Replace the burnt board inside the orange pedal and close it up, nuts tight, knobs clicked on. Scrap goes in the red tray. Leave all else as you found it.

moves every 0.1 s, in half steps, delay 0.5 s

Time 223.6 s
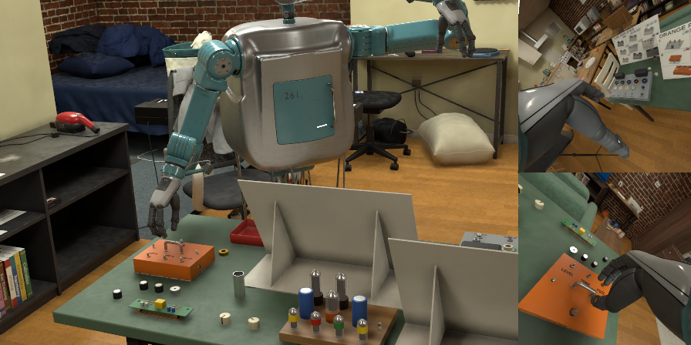C518 R427675678500600500442500419031t515524624i524570625m507570625e433649767 L626578740500600500459500591096t515512623i521394624m504394625e646574811

hold
hold
R507516495500502500500t500501500i500499500m500499500
R515530490t500504500i499498500
R512534491500502500500t500501500
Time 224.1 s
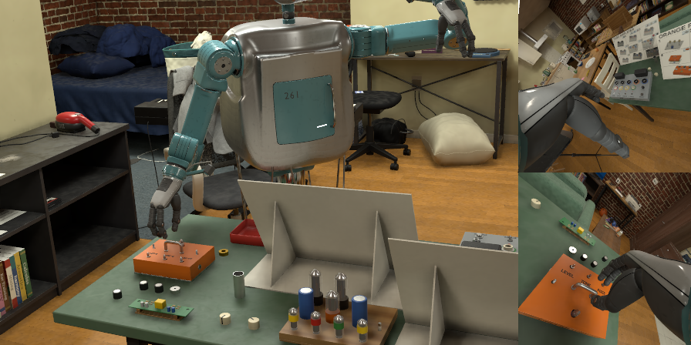C518 R427675678500600500442500419031t515524624i524570625m507570625e433649767 L626578740500600500459500591096t515512623i521394624m504394625e646574811

R507532495t500501500i499500500
R504528497t500505499i500498499m500497499
R503524499t500499500i501500500m500501500
R500514500t500503500i500498500m500499500
Rt500506499i500497500m500497500
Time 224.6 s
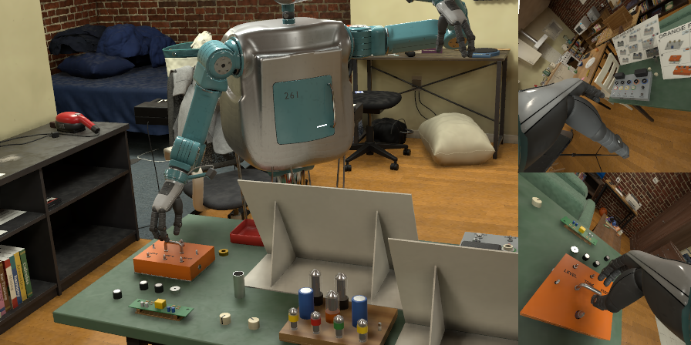C518 R429679677500600501441500419028t515526624i524568625m506569625e435650766 L626578740500600500459500591096t515512623i521394624m504394625e646574811

Rt501510498i499495499m500495499
Rt500498500i500501500m500501500
Rt499497502i500500501m500499501
Rt499499502i501498501m500497501
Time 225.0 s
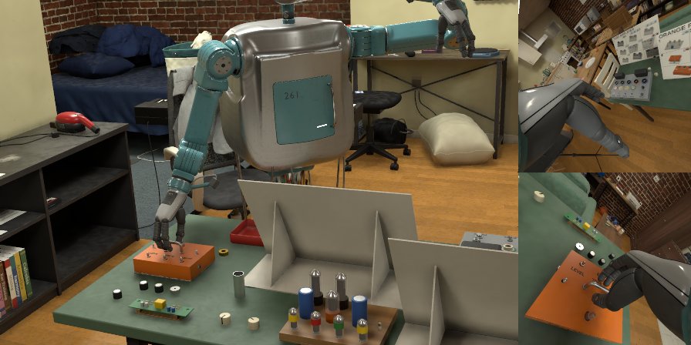C518 R430684676500600500441500419026t515527624i524567625m507568625e437651767 L626578740500600500459500591096t515512623i521394624m504394625e646574811

Rm500496501
Rt500505500i500495500m500495500
Rt500506500i500495500m500495500
Ri500495500m500494500
